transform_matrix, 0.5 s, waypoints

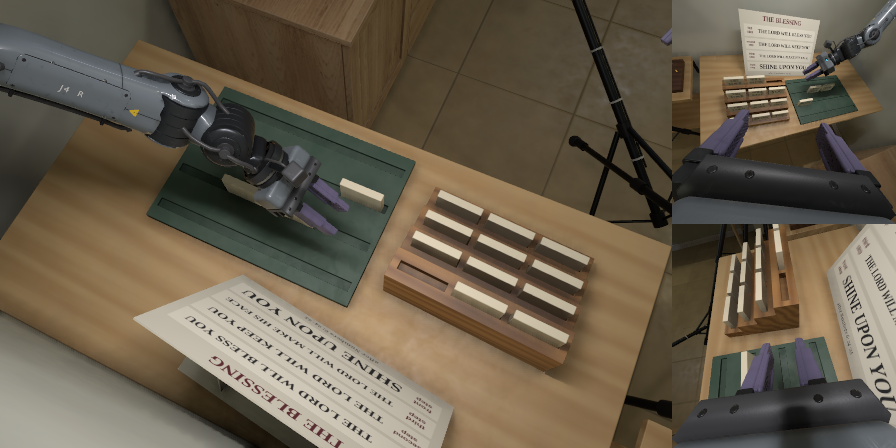R 306 -280 149, 68 27 -69, 37 -93 0, 32. L 438 115 407, -5 -78 -63, -100 2 5, 94. Base. Camera 587 -453 998, -30 19 -94, 66 75 -6
right matrix: 0.635 0.372 0.677 0.306 0.257 -0.928 0.268 -0.280 0.728 0.004 -0.685 0.149; gripper: 0.032
left matrix: 0.027 -0.998 -0.049 0.438 -0.628 0.021 -0.778 0.115 0.778 0.052 -0.626 0.407; gripper: 0.094
base: 0.000 0.000 0.000

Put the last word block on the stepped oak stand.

right matrix: 0.631 0.388 0.672 0.133 0.268 -0.922 0.281 -0.336 0.728 0.003 -0.685 0.105
